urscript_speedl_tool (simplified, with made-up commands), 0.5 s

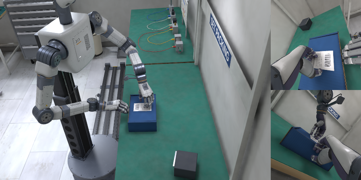R -152 1205 1305, 67 74 -3, 74 -67 -3, 15, tips 15 31 125, 20 63 125, 5 59 124, -13 63 121, -27 65 109. L -34 1159 1319, -12 99 3, -46 -8 89, 49, tips 15 -17 124, 21 -76 126, 3 -84 127, -12 -77 122, -28 -79 109. Base. Camera 2064, -5 62 78, 100 7 0

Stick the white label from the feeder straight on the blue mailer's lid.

right: speedl(in_tool([0.000, 0.000, -0.001, 0.00, 0.00, 0.00]), a=5)
right: rq_move(206)
right: set_thumb([0.000, 0.000, 0.000])
right: set_index([0.000, 0.000, 0.000])
right: set_middle([-0.002, 0.009, 0.003])
right: set_ring([0.000, 0.000, 0.000])
right: set_little([0.000, 0.000, 0.000])
left: speedl(in_tool([0.069, 0.042, 0.012, 0.00, 0.00, 0.00]), a=5)
left: rq_move(127)
left: set_thumb([0.000, 0.000, 0.000])
left: set_index([0.000, 0.000, 0.000])
left: set_middle([0.002, 0.017, -0.002])
left: set_ring([0.000, 0.000, 0.000])
left: set_little([0.000, 0.000, 0.000])
set_base([0.000, 0.000, 0.000])
